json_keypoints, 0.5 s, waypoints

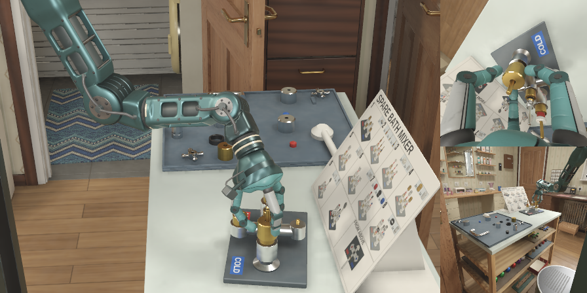R 539 -241 119, 20 -10 -97, -34 93 -17, 46, tips 0 -32 153, 27 16 153, -27 16 152. Base. Camera 390 -1432 956, 4 87 -48, 100 -5 -1
{"arm": {"points": [515.4, -228.6, 235.8, 550.6, -271.6, 124.4, 528.1, -210.0, 113.3], "thumb": [0.0, -31.5, 152.9], "index": [27.3, 15.8, 152.6], "middle": [-27.3, 15.7, 152.4]}, "base": [0.0, 0.0, 0.000]}

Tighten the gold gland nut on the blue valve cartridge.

{"arm": {"points": [515.2, -227.4, 235.7, 538.0, -261.7, 120.8, 540.6, -217.8, 116.7], "thumb": [0.0, -24.9, 152.4], "index": [21.6, 12.2, 152.2], "middle": [-23.3, 13.0, 152.5]}, "base": [-0.1, 0.0, 0.000]}
